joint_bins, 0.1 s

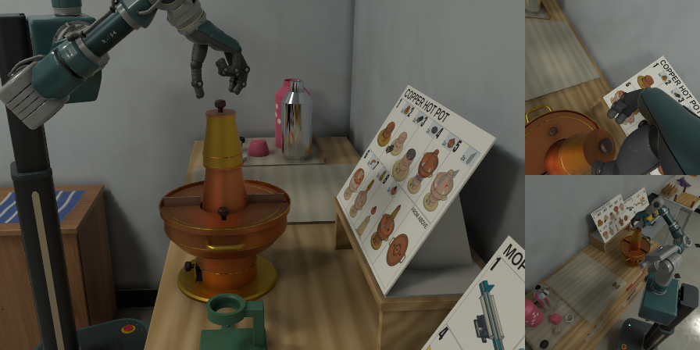R joints 109 117 -71 98 104 -94 -24, 261 -562 417, 0 2 -100, 99 16 0, 60, tips 15 9 125, 24 84 125, 6 84 125, -10 40 66, -21 39 60. Torso joints 741. Base. Camera -89 -1574 623, 38 86 -34, 91 -41 -1

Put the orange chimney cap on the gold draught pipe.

128 131 131 143 131 129 140 160 128 128 128 128 128 128 128 128 128 128 128 128 128 128 128 128 128 128 128
